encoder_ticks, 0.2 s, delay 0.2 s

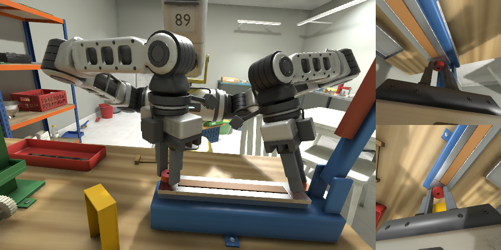R joints 117 12 -98 79 -64 93 -71, 451 -10 99, 0 1 -100, 69 72 1, 26. L joints 134 40 -118 108 -82 93 -70, 448 234 103, 26 33 -91, -78 62 0, 25. Torso joints 220. Base. Camera 742 23 295, -95 -1 -32, -3 100 7
3374,2187,934,2941,1321,3103,1239,26,3571,2507,711,3282,1117,3103,1257,25,220,0,0,2048

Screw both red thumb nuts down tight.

3413,2177,876,2940,1369,3068,1719,0,3565,2676,759,3384,1069,2973,764,0,220,0,0,2048
